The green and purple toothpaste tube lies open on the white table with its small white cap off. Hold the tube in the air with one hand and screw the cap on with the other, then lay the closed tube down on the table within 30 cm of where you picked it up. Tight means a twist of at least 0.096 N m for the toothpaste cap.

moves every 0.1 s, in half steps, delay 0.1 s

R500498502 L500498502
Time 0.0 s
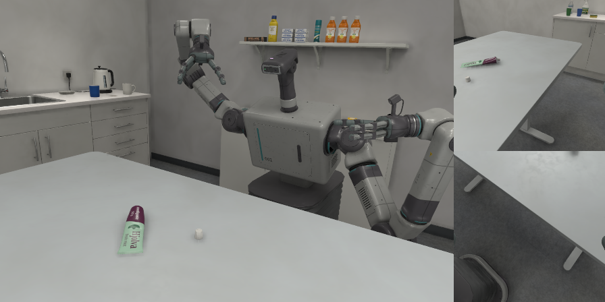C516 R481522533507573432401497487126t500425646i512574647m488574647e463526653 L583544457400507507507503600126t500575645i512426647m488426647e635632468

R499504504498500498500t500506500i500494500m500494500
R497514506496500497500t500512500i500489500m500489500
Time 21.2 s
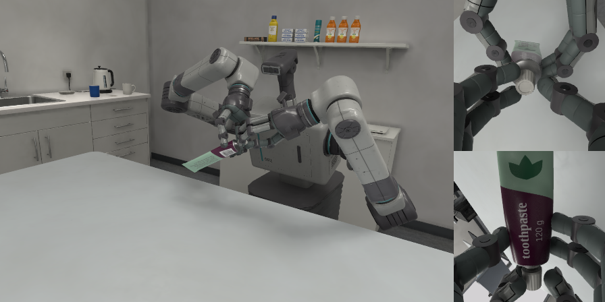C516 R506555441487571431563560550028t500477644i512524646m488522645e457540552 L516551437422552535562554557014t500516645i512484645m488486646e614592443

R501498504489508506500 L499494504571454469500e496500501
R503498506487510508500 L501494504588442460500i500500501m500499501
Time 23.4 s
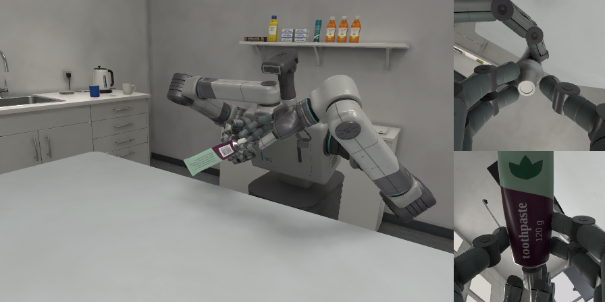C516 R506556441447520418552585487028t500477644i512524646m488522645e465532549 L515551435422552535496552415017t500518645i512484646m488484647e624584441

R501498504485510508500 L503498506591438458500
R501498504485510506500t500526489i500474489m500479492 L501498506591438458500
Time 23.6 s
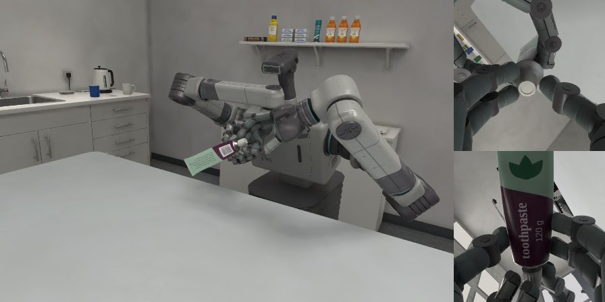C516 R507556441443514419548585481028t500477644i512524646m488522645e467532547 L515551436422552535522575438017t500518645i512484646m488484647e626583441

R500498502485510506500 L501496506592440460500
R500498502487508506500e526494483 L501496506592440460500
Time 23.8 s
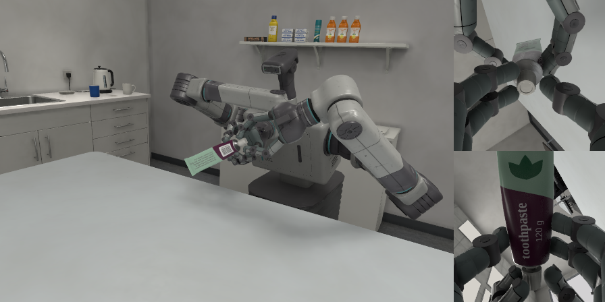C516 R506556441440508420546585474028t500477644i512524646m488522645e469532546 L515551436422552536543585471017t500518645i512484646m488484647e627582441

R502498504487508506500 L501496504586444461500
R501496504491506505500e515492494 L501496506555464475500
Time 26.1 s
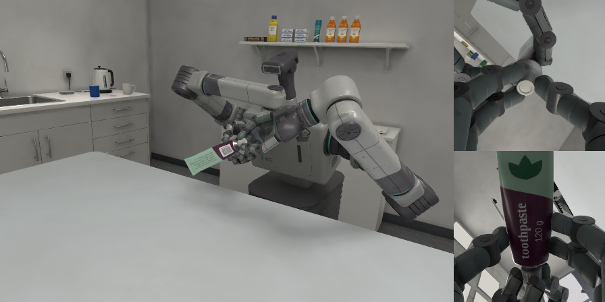C516 R506556441447519418551585487029t500477645i512524646m488522645e468526551 L515551435422552535490545411006t500512645i512488646m488489646e623584441

R499494504513492494500 L499494504409560542500t500493497i500507497m500507497
R499494504513492494500 L501494504409560542500
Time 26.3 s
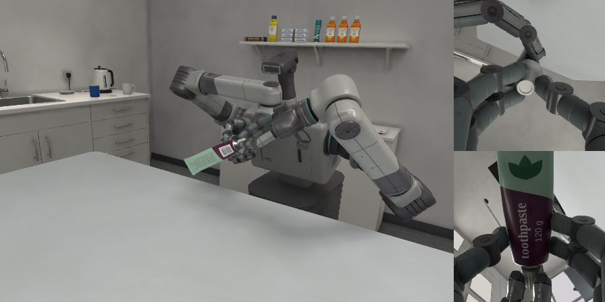C516 R506556441449524417553584492029t500477645i512524646m488522645e466527552 L515551435422552536465512407007t500512645i512489646m488489646e622585442

R499494504511492494500 L499492504409560542500
R499496504511492493500 L499494504409560542500i500506498
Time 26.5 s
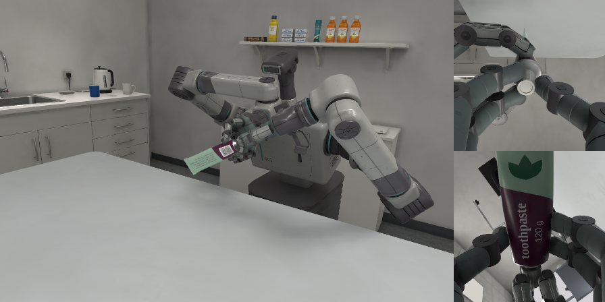C516 R506556441452529417555584497029t500477645i512524646m488522645e465527553 L515550435422552536447476419007t500513645i512489646m488489646e621586442

R499496504513490492500e480520505 L501494504407560542500
R499494504513490494500 L501494506408560540500
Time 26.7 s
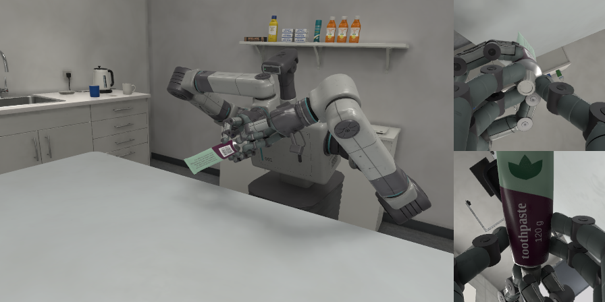C516 R506556441456533417557582502029t500477645i512524646m488522646e463528554 L514550435422552535438445444007t500513645i512488646m488489646e620587442

R496494502513492494500 L501496506408560540500
R496492502511492494500 L501494506409560542500
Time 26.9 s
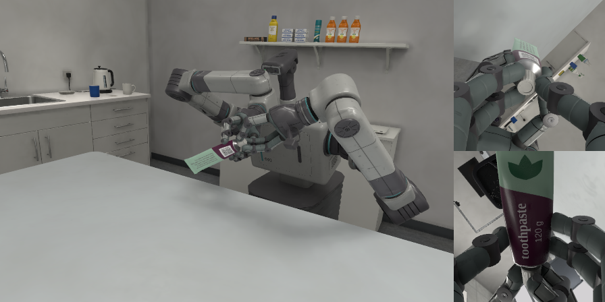C516 R506556441459539417559580509029t500477645i512524646m488522646e462530554 L514550436422552535439423480007t500513645i512488646m488489646e618587442

R499494504511490494500 L503496506409560542500t500492496i500508497
R499496504511490494500 L503496506409562542500t500483492i500514494m500513494
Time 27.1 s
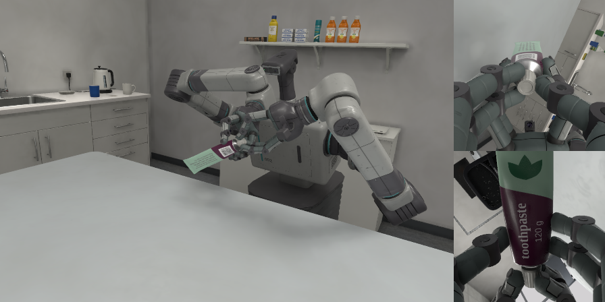C516 R506556441462543418560579514029t500477645i512524646m488522646e460530555 L514550436422552535452414518007t500513645i512488646m488489646e618588442

R499496504513492494500 L501496506409562542500t500478489i500518492m500517492
R496496502513492494500 L501498504410560540500t500476486i500520490m500519490e482512504
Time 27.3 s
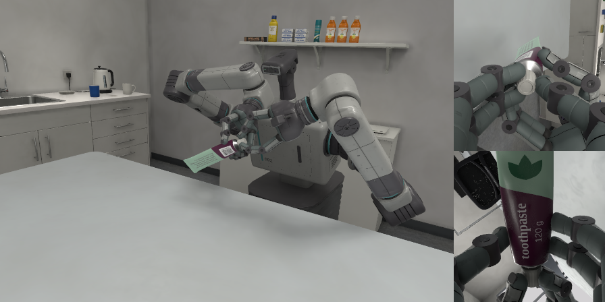C516 R506556441466547419561577519029t500477645i512524646m488522646e460531555 L514550436422552535472421554006t500512645i512489646m488490646e617589442

R498496502513492494500 L502498504409560542500t500476486i500521490m500521490
R499496504511492494500 L502498504411558542500i500521489m500520490
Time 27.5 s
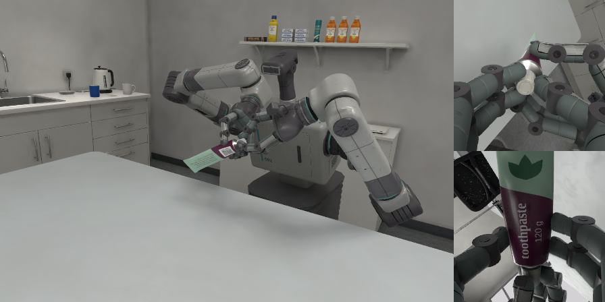C516 R506555441470552420562574525029t500477645i512524646m488522646e459532555 L515550436422552535497441581004t500511644i512489646m488490646e615590442

R499496504511490494500 L504498503409560542500
R498496502511490494500 L502498504408560540500
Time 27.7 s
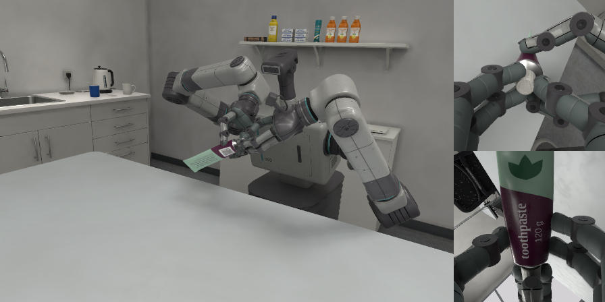C516 R506555441473556422563572530029t500477645i512524646m488522646e458533556 L515550437422551535522471593004t500511644i512489646m488491646e615591443

R498496502513492494500 L501498504407562542500
R499496504513492494500 L502498502411560542500
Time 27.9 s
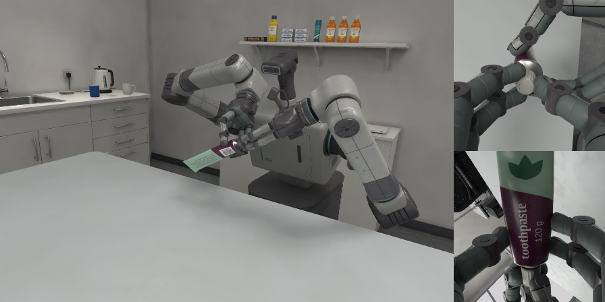C516 R506555441477560423563569535029t500477645i512524646m488522646e458534555 L515551437422552535544507589004t500511644i512489646m488491646e615592443

R499496504511492494500 L502496502416556539500
R498496502508494497500 L502496504445536523500i500523488m500517491
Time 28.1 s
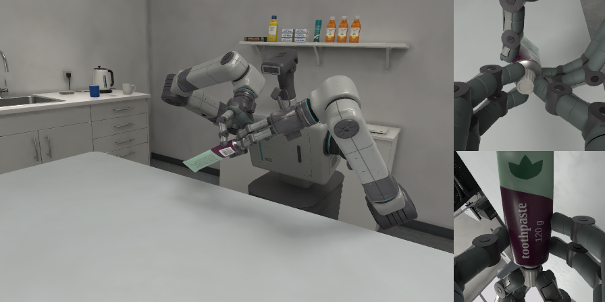C516 R506555441480564426564566540029t500477645i512524646m488522646e458534555 L515551436422551535558540571003t500511644i512488646m488493645e614593443

L501496504i500525487m500514492
R501498504 Lt500477487i500527486m500510495
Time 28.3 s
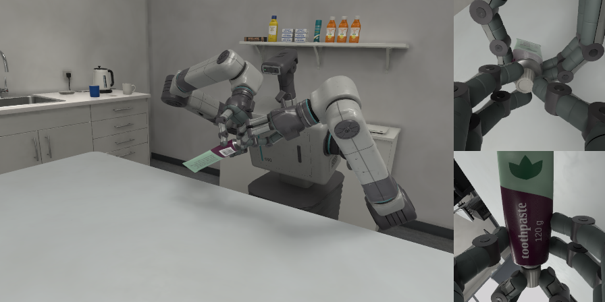C516 R506555441482566427563565543029t500477645i512524646m488522646e458535555 L515551436422552535562555556000t500509643i512487646m488499642e614592443

Lm500504499
R501498504502498500500 L500496502498502502500
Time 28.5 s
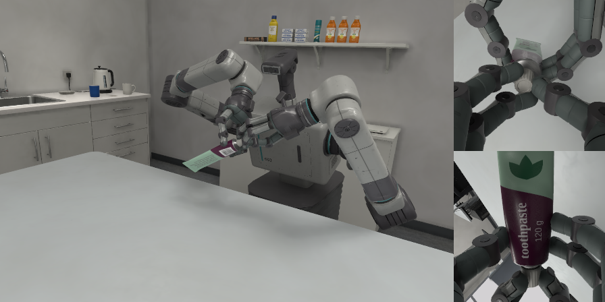C516 R506555441482566427563565543029t500477645i512524646m488521646e458535555 L515551437422552535562555556000t500509643i512487646m488501641e614592443

R498496502508494497500 L500496502496504502500
R498496502515490494500 L498496502494504503500t500477487i500528485
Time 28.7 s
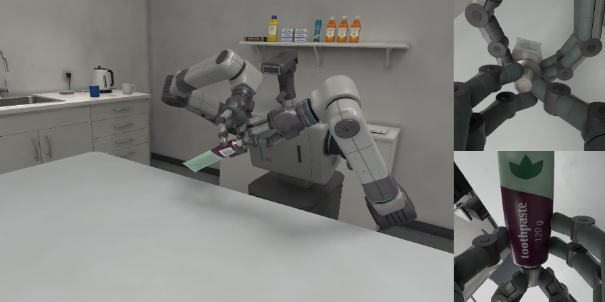C516 R506555441483567428563564544029t500477645i512524646m488521646e458535554 L515551436422552535562556555000t500509643i512487646m488501642e614593443

R498496502519486491500 L499496504492506503500
R498496502519486491500 L501496504492506503500
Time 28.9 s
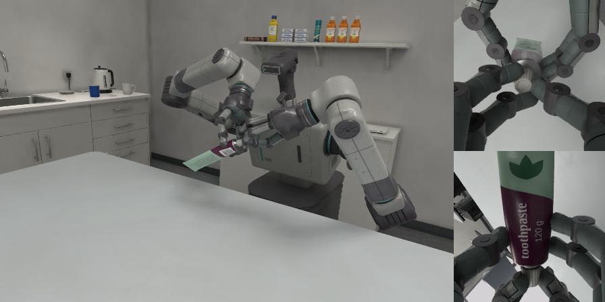C516 R506555441487572431563559550029t500477645i512524646m488521646e458536553 L515551436422552535562557553000t500509643i512487646m488502642e614592443

R500496502511490494500 L501496504494504503500i500529485m500501500
hold
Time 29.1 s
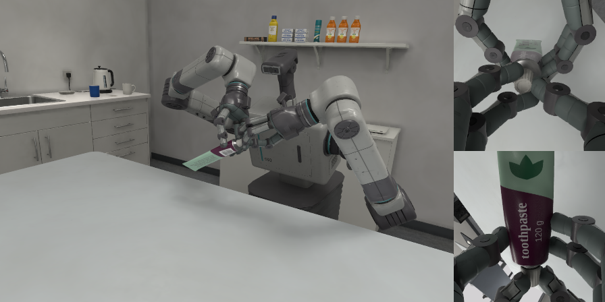C516 R506555441493576435563554556029t500477645i512524646m488521646e458537552 L515551436422552535563559551000t500509643i512487646m488502642e614593443

hold
Li500530484m500499501
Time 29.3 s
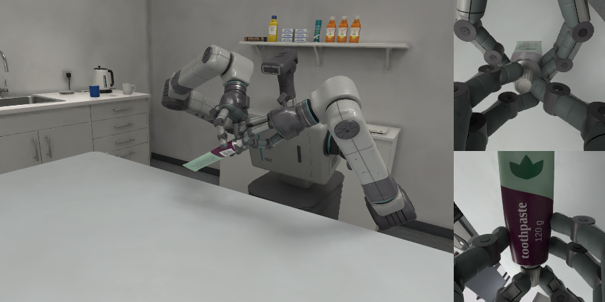C516 R506555441493576436562553557029t500477645i512524646m488521646e458537552 L515551436422552535562560551000t500509643i512487647m488502642e614593443

Lt500482491i500524489
Ri500478492m500483494 Lt500494497i500509497m500499500
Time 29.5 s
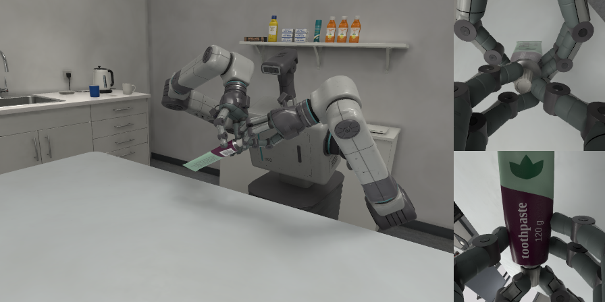C516 R506555441493576436562554557029t500477645i512524646m488521646e458537552 L515551436422552535562560551000t500509643i512487647m488502642e614593443

L498496502500500500500t500501500i500499500
Lt500501500m500498500
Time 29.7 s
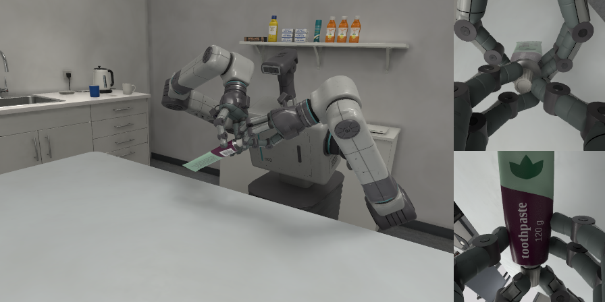C516 R506555441493576436562554557029t500477645i512524646m488521646e458538552 L515551436422552535562560551000t500510644i512486647m488503642e614593443

Lt500501500i500499500m500497501
L500498502t500501499i500499499m500495501
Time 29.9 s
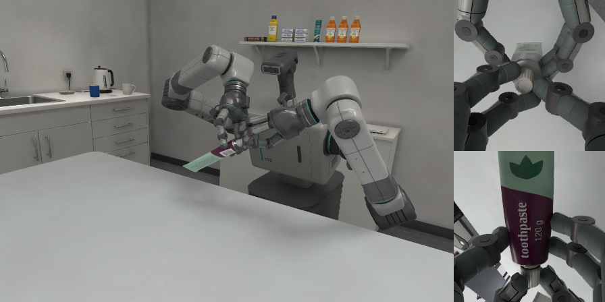C516 R506555441493576436562553557029t500477645i512524646m488521646e458538552 L515551436422552535562559551000t500511644i512484647m488503641e614593443

Lt500506500i500495500m500488503
L502496500t500514501i500489499m500474505
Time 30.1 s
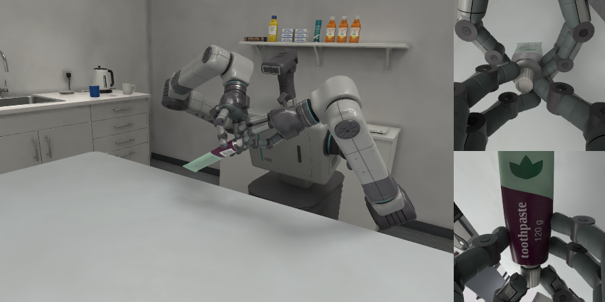C516 R506555441494576436562553557029t500477645i512524646m488521646e458538552 L515551436422552535562560551002t500512644i512484647m488502641e614593443

R499496504500500500500 L504494499t500516501i500484499m500465504
R499496504 L512490498502498498500t500512501i500491500m500467503
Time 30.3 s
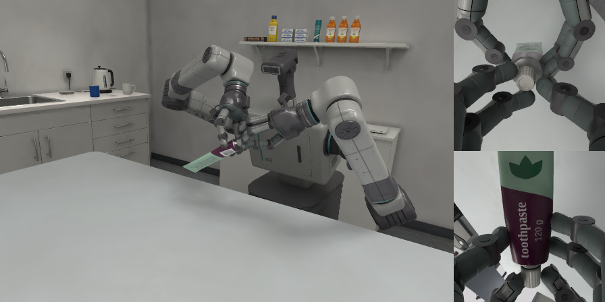C516 R506555441494576436562553557029t500477645i512524646m488522646e458538552 L515551436422552535562560551020t500520645i512478647m488488644e614592443

R499498504 L523484493506496497500i500496500m500487501
R497504504506500501500 L541476487511492494500i500501500m500500501
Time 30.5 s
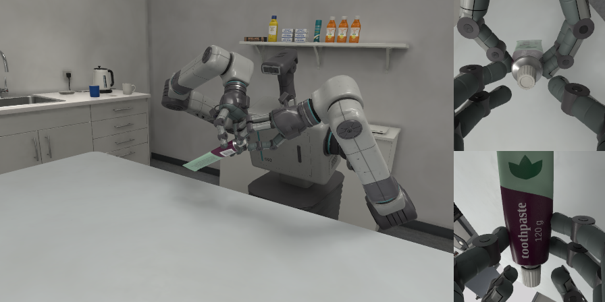C516 R506555441494576436562553557029t500477645i512524646m488522646e458538552 L517550435422552535562559552041t500528645i512471646m488468646e615592443

R491514505513498504500 L556470481515490494500
R485528508521494507500 L564470480515490494500
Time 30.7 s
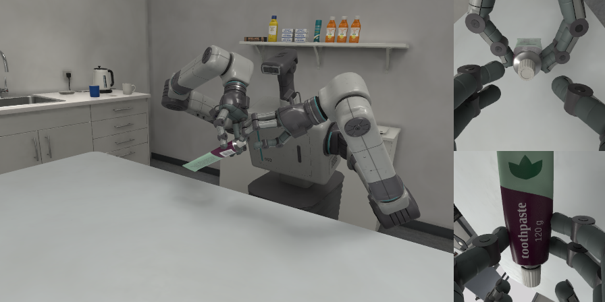C516 R505556441493578438562552559029t500477645i512524646m488522646e459538551 L522548433422552535562555557042t500529645i512471646m488469646e618590442

R481540509529494508500 L568476479515490492500e524492499
R479544509533494508500 L568480481515490492500
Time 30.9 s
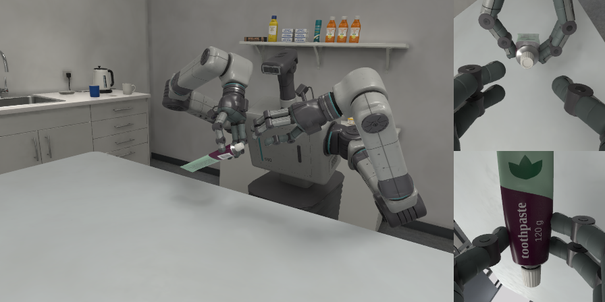C516 R504560442492583445559548565029t500477645i512524646m488522646e460539549 L529545431422551535561550562040t500529645i512472646m488471646e622589442

R481542509533492508500 L566482481515490492500
R481542509533492506500 L564486484513492494500
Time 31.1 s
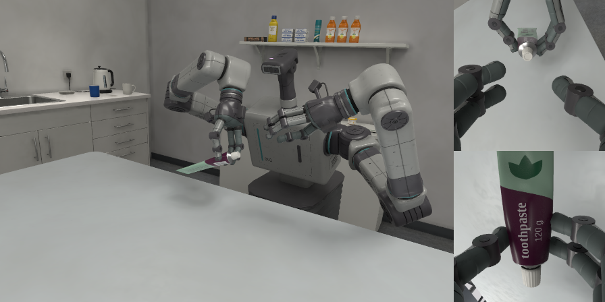C516 R501565442491589455556542572029t500477645i512524646m488522646e462539547 L536543428422552535560545567040t500529645i512472646m488472646e625589442

R483542508533490506500 L561488486511492494500
R485540506533490506500 L543494490507494495500
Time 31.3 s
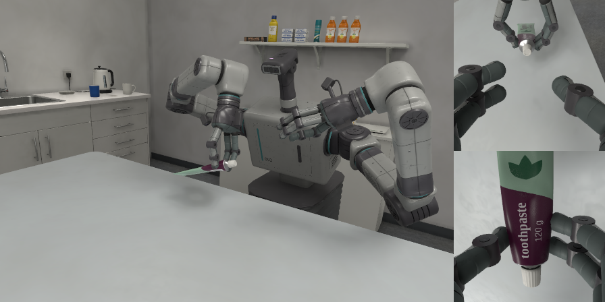C516 R499570443491594466553533578029t500477645i512524646m488522646e465541544 L543542426422551535558540571040t500529645i512472646m488472646e629588443

R487540506535492506500 L526494497504498498500
R489538506535492504500 L510496501
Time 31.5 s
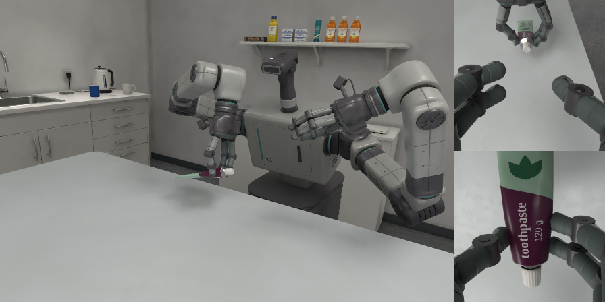C516 R498575444490597478549525584029t500477645i512524646m488522646e469542540 L547542425422552535557537573040t500529645i512472646m488472646e631588443

R490538503533490504500 L502496502500500500500
R490540503531490502500
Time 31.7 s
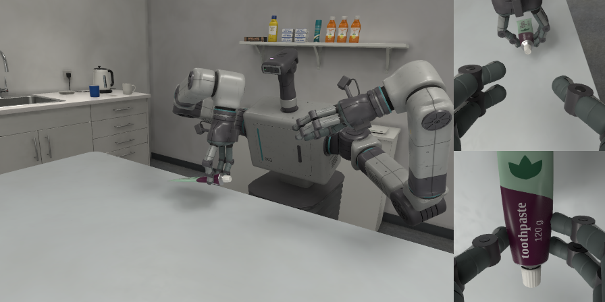C516 R497580444489599490546514588029t500477645i512524646m488522646e474544536 L548542425422552535558537573040t500529645i512472646m488472646e631588443

R493546505529492502500
R495546507518496502500
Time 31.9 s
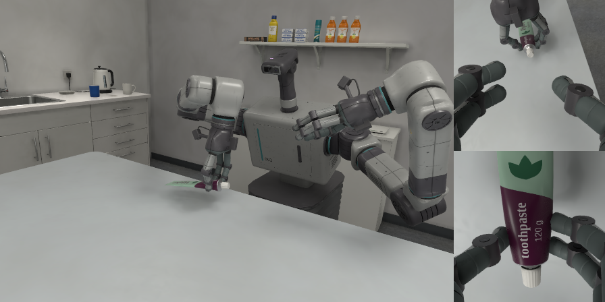C516 R496584444489599501543504590029t500477645i512524646m488522646e478546532 L548542425422552535557537573040t500529645i512472646m488472646e631588443

R497540504
R497530504500500500500
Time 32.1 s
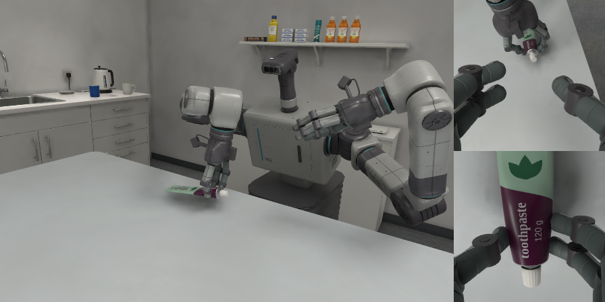C516 R495590445488599506542499591029t500477645i512524646m488522646e479548532 L548542425422552535557537573040t500529645i512472646m488472646e631588443

R497524504
R498514502
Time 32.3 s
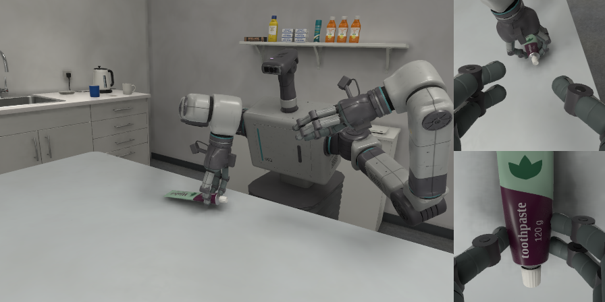C516 R495593445488599506542499591029t500477645i512524646m488522646e478550532 L548542425422552535557537573040t500529645i512472646m488472646e631588443

R500508502
R501502504
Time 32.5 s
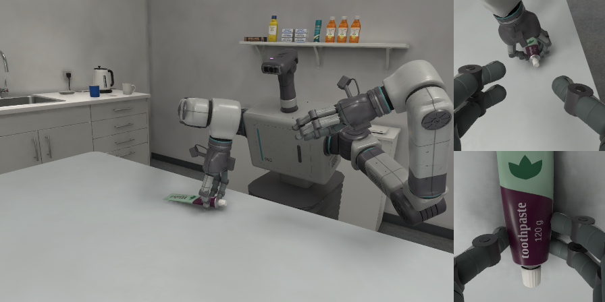C516 R495595444488599506542499591029t500477645i512524646m488522646e477550532 L548542425422552535558537573040t500529645i512472646m488472646e631588443

hold
R501500504
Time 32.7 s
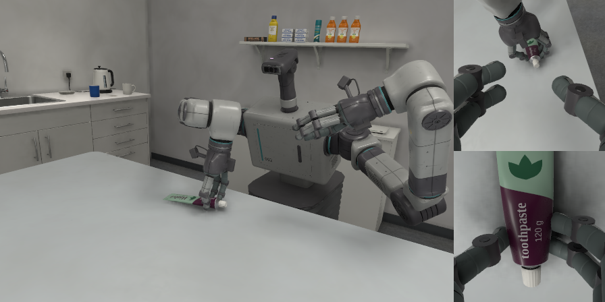C516 R495595445488599506542500591029t500477645i512524646m488522646e477550532 L548542425422552535557537573040t500529645i512472646m488472646e631588443

hold
Rt500518494i500484495m500487496
R501500504500498500500t500506498i500494499m500495499
Rt500499500i500501500m500501500
